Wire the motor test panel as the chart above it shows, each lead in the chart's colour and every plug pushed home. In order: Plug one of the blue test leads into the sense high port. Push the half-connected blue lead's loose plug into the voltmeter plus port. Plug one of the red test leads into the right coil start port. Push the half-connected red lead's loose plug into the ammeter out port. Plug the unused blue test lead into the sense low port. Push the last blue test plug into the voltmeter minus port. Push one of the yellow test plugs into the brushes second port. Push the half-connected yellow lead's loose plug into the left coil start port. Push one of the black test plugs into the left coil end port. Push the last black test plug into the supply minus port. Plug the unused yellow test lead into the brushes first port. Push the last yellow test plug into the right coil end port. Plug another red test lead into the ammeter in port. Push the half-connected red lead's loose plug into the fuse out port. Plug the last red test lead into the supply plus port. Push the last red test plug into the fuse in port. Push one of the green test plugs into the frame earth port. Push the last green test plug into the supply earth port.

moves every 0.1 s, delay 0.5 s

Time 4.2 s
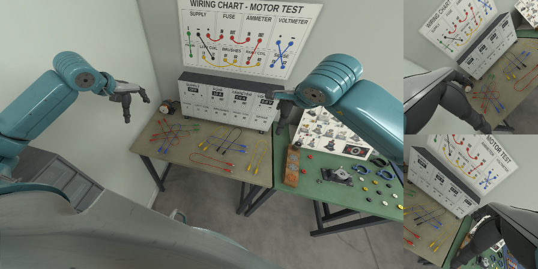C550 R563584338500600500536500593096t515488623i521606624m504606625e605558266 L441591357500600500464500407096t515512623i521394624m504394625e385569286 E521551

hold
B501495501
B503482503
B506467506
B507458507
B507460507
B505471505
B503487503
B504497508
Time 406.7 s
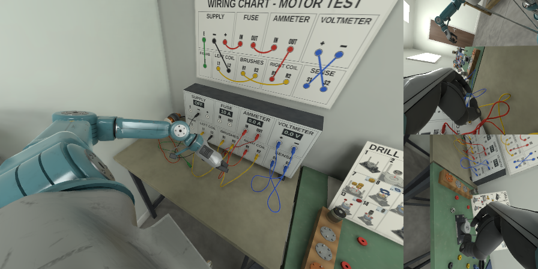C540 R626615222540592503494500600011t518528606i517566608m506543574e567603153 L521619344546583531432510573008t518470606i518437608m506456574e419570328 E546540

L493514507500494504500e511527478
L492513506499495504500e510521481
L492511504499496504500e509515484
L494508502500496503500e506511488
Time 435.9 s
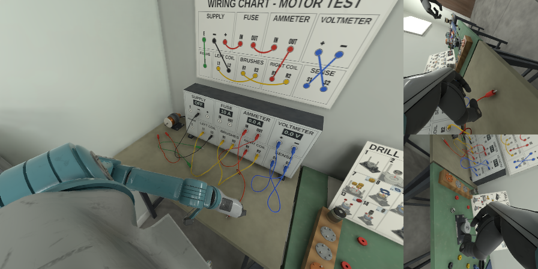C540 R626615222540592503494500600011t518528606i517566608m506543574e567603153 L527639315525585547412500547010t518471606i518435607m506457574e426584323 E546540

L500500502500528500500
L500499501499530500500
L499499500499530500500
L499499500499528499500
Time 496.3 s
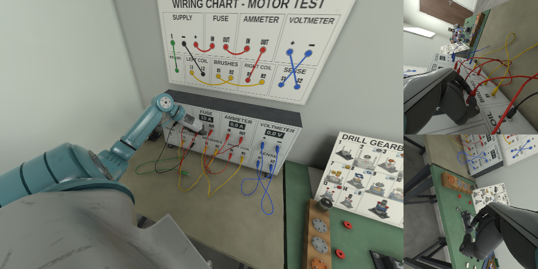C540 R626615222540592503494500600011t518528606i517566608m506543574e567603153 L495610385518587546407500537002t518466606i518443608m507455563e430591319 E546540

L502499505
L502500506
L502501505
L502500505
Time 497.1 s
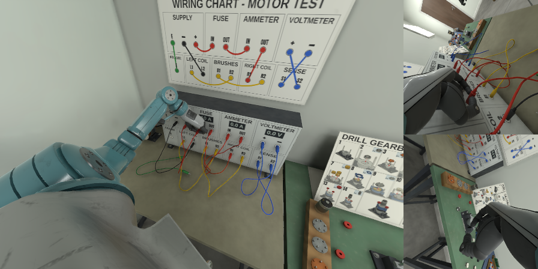C540 R626615222540592503494500600011t518528606i517566608m506543574e567603153 L496611388515593535408500540002t518466606i518443608m507455563e435586326 E546540

Lt500490496i502509495
L501500503t501483491i503515490m500500501
L502500505500501500500t502475484i505522483
L502500507500503500500t502475483i505523482
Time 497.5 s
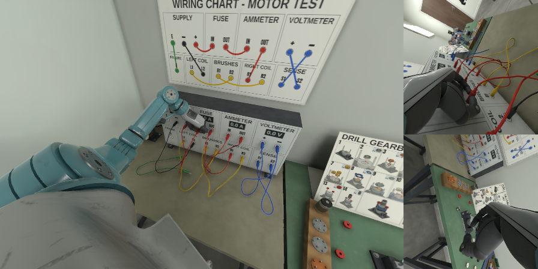C540 R626615222540592503494500600011t518528606i517566608m506543574e567603154 L497611389515593535408500540002t519466606i518443607m507455563e435585327 E546540

L502499509501503499500t502475482
L502499508501503499500m500500499
L502498509501502500500t501476483i506524482
L502498511500502500500
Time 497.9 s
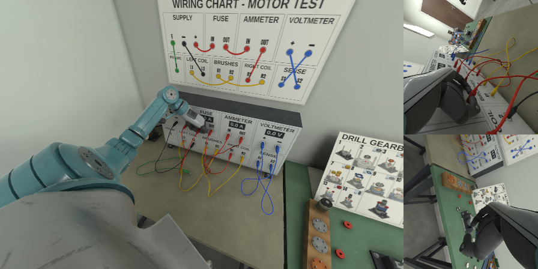C540 R626615222540592503494500600011t518528606i517566608m506543574e567603154 L497611389515593535408500540001t519465606i519443607m507455563e436585328 E546540

L503498513501502499500
L503498513501502499500
L504498514501502499500
L504499514501501500500
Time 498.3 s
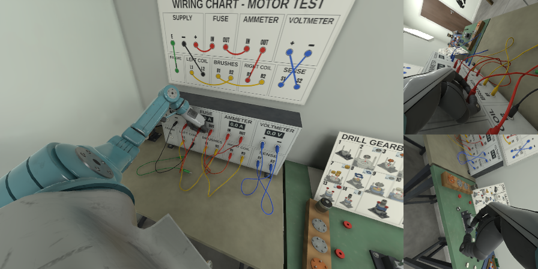C540 R626615222540592503494500600011t518528606i517566608m506543574e567603154 L498611391517593534411500545000t521463606i519442607m507455563e438584330 E546540

L503499511
L501501502
L501500501498499500500
L501500502498499500500
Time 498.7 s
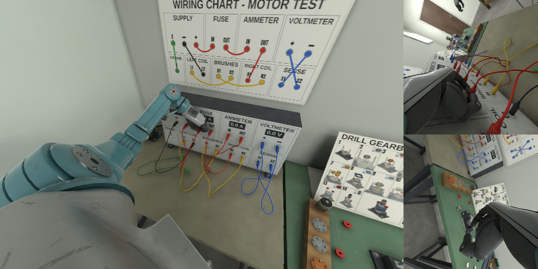C540 R626615222540592503494500600011t518528606i517566608m506543574e567603154 L498611392518593532413500549000t524462605i518442608m507455563e440582332 E546540

hold
hold
hold
L500501501500500500500
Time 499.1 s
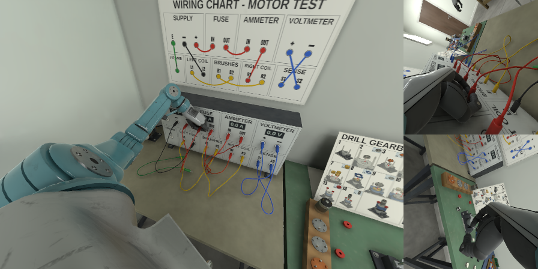C540 R626615222540592503494500600011t518528606i517566608m506543574e567603154 L498611393519592535413500549000t523462605i518442608m507455563e439583331 E546540

hold
hold
L501500501
L500500500
hold
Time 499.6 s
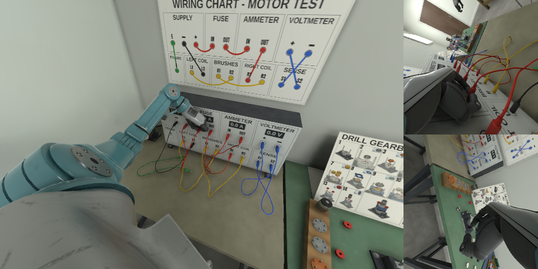C540 R626615222540592503494500600011t518528606i517566608m506543574e567603154 L498611393519592534413500549000t523462605i518442608m507455563e439583331 E546540

hold
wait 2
L501500501t499488493i503514492
L501498502500499500500t501500500i500501500
L502498502500498500500t500501500i500499500
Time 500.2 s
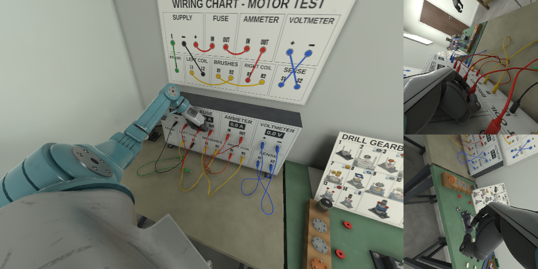C540 R626615222540592503494500600011t518528606i517566608m506543574e567603153 L498611392519592534413500549000t523462605i518442608m507455563e439583330 E546540

Lt499501500
L501499502t499501500i500499499
Lt499502500i500498500
Lt497505500i499496499m500501505
Lt495506501
Lt496504501i500498500m500501510
Lt497501501m500500508
